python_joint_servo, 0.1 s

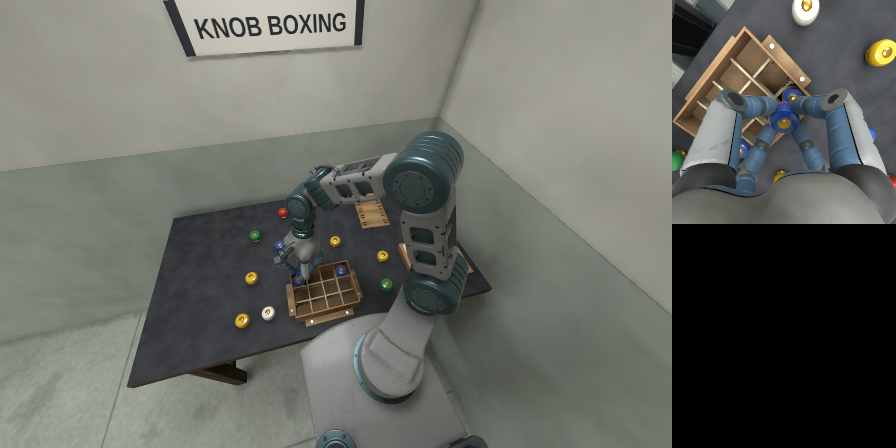R joints 54 -94 15 117 -17 46 56, 368 141 109, -13 16 -98, 99 -5 -14, 34, tips 0 -25 157, 26 0 157, 0 27 158, -27 0 158. Torso joints 573. Base. Camera 13 141 740, 61 -19 -77, -30 -95 0
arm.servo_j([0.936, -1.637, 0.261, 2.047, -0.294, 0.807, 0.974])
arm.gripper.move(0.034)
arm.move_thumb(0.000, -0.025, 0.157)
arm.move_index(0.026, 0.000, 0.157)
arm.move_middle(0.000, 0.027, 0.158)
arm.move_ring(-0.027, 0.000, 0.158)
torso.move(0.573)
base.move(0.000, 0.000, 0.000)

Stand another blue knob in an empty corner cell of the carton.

arm.servo_j([0.947, -1.731, 0.204, 2.168, -0.359, 0.721, 1.087])
arm.gripper.move(0.019)
arm.move_thumb(0.000, -0.014, 0.152)
arm.move_index(0.010, 0.000, 0.150)
arm.move_middle(0.000, 0.007, 0.148)
arm.move_ring(-0.007, 0.000, 0.149)
